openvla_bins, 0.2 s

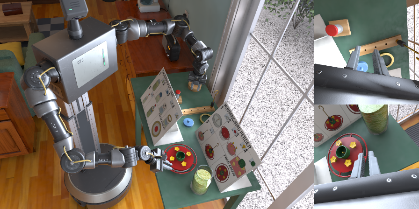R 64 323 1337, 68 45 58, -4 82 -57, 11. L 251 -108 1699, -3 61 79, 96 25 -15, 30. Camera 1324, 6 -68 -73

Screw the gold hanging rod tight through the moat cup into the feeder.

149 135 150 127 135 134 27 132 118 134 127 81 78 69
